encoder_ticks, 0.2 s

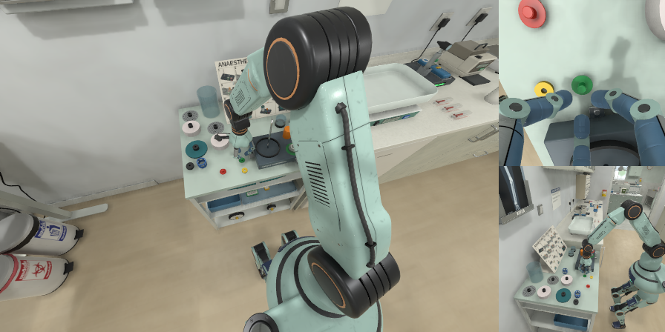R joints -8 29 104 -2 38 55, 464 68 63, -1 0 -100, 70 -71 0, 23, tips 0 -20 146, 17 10 147, -17 10 147. Torso joints 249. Base. Head -20 59. Camera 38 187 681, 49 -18 -86, -34 -94 0
1958,2378,3232,2024,2485,2674,23,0,-20,146,17,10,147,-17,10,147,249,0,0,2048,1819,2717

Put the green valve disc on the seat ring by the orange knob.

1957,2399,3231,2023,2465,2676,24,0,-20,146,17,10,147,-17,10,147,249,0,0,2048,1819,2717
